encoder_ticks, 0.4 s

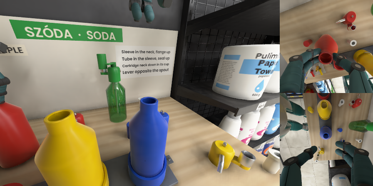R joints 140 48 -99 104 129 -76 55, 377 -20 366, 2 1 -100, 94 34 2, 47, tips 0 -33 145, 12 32 146, -12 31 147. L joints 105 90 -101 109 -77 73 -54, 426 367 198, -1 0 -100, 0 -100 0, 26, tips 0 22 145, 12 -21 146, -12 -22 146. Torso joints 471. Base. Camera 201 -1 300, 93 -1 -37, -1 -100 0
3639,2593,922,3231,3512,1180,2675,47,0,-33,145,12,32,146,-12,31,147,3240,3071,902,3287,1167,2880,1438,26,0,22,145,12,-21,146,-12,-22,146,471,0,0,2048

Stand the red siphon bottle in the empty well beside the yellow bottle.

3640,2594,922,3233,3512,1180,2675,48,0,-33,145,12,31,146,-12,32,147,3256,3079,915,3289,1180,2906,1437,11,0,-2,135,12,-1,139,-12,-2,139,471,0,0,2048
